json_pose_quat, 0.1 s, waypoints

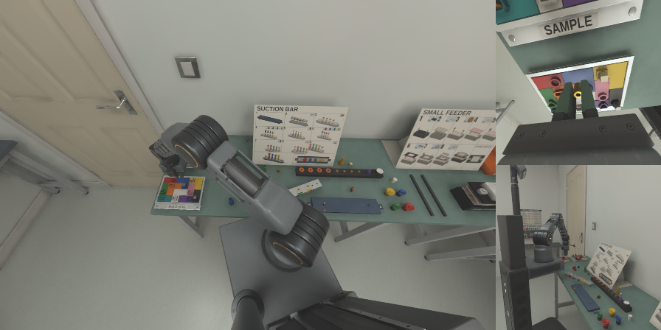R 493 325 74, -1 -1 -100, -33 -94 1, 12. Base. Camera 7 146 785, 52 -16 -84, -30 -95 0
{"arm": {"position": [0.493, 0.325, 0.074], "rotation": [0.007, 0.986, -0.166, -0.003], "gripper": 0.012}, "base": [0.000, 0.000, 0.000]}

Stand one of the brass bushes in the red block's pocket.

{"arm": {"position": [0.497, 0.351, 0.070], "rotation": [-0.001, 0.986, -0.166, 0.001], "gripper": 0.000}}
